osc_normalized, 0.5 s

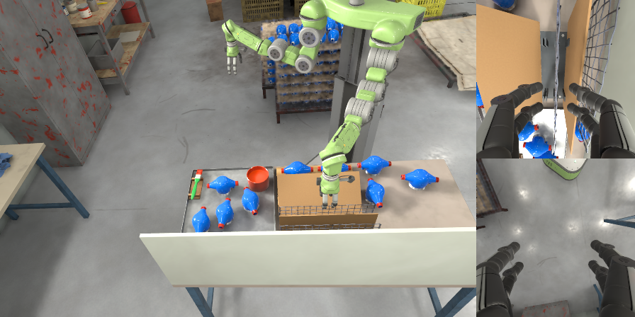R 261 -649 285, 0 0 -100, 84 55 0, 111, tips 19 -64 146, 18 64 147, -18 64 147, -18 -64 147. L 671 385 273, 1 0 -100, 70 72 1, 40, tips 18 28 147, 18 -28 147, -18 -28 146, -18 28 147. Base. Camera 1358 822 1396, -38 -57 -73, -74 66 -12

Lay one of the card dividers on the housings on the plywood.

[0.000, 0.000, 0.000, 0.000, 0.000, 0.000, -0.78, 0.000, 0.000, 0.000, 0.000, 0.000, 0.000, 0.000, 0.000, 0.000, 0.000, 0.000, 0.000, -0.320, -0.332, -0.003, 0.228, -0.215, 0.000, 0.74, 0.000, -0.057, -0.006, 0.000, 0.066, -0.009, 0.000, 0.064, -0.009, 0.000, -0.061, -0.009, 0.000, 0.000, 0.000]
